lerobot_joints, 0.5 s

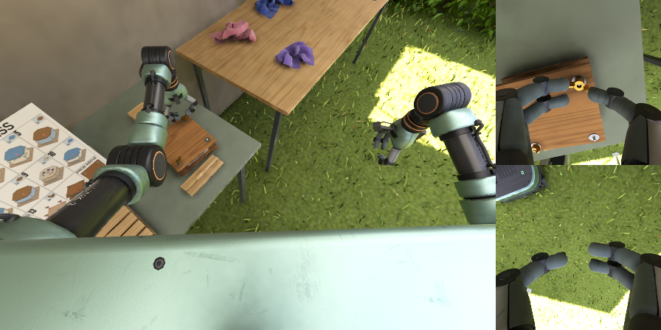R joints 5 50 105 52 -105 26, 429 -443 115, 0 0 -100, 97 -24 0, 24, tips 0 -22 129, 12 19 130, -12 20 131. L joints 45 -1 56 -1 -101 117, 636 229 81, 0 0 -100, 45 -89 0, 21, tips 0 20 129, 12 -18 130, -12 -18 130. Torso joints 742. Base. Camera 117 -3 682, 45 -1 -89, -3 -100 0
{"right_j1.pos": 5.2, "right_j2.pos": 50.0, "right_j3.pos": 105.1, "right_j4.pos": 52.1, "right_j5.pos": -104.7, "right_j6.pos": 26.1, "right_grip.pos": 19, "right_thumb_x.pos": 0.0, "right_thumb_y.pos": -21.6, "right_thumb_z.pos": 129.1, "right_index_x.pos": 11.5, "right_index_y.pos": 19.4, "right_index_z.pos": 130.2, "right_middle_x.pos": -11.5, "right_middle_y.pos": 20.2, "right_middle_z.pos": 130.7, "left_j1.pos": 44.9, "left_j2.pos": -0.9, "left_j3.pos": 56.4, "left_j4.pos": -0.7, "left_j5.pos": -101.0, "left_j6.pos": 117.4, "left_grip.pos": 17, "left_thumb_x.pos": 0.0, "left_thumb_y.pos": 19.9, "left_thumb_z.pos": 129.1, "left_index_x.pos": 11.5, "left_index_y.pos": -18.4, "left_index_z.pos": 130.2, "left_middle_x.pos": -11.5, "left_middle_y.pos": -18.4, "left_middle_z.pos": 130.3, "t1.pos": 741.7, "forward.pos": 0.0, "left.pos": 0.0, "turn_left.pos": 0.0}

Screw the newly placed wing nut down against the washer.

{"right_j1.pos": 5.2, "right_j2.pos": 50.0, "right_j3.pos": 105.1, "right_j4.pos": 52.0, "right_j5.pos": -104.7, "right_j6.pos": 26.0, "right_grip.pos": 19, "right_thumb_x.pos": 0.0, "right_thumb_y.pos": -21.5, "right_thumb_z.pos": 129.2, "right_index_x.pos": 11.5, "right_index_y.pos": 19.3, "right_index_z.pos": 129.6, "right_middle_x.pos": -11.5, "right_middle_y.pos": 19.9, "right_middle_z.pos": 130.6, "left_j1.pos": 45.0, "left_j2.pos": -0.9, "left_j3.pos": 54.4, "left_j4.pos": -0.6, "left_j5.pos": -99.4, "left_j6.pos": 169.7, "left_grip.pos": 17, "left_thumb_x.pos": 0.0, "left_thumb_y.pos": 19.3, "left_thumb_z.pos": 129.2, "left_index_x.pos": 11.5, "left_index_y.pos": -17.8, "left_index_z.pos": 130.0, "left_middle_x.pos": -11.5, "left_middle_y.pos": -18.5, "left_middle_z.pos": 130.2, "t1.pos": 741.7, "forward.pos": 0.0, "left.pos": 0.0, "turn_left.pos": 0.0}
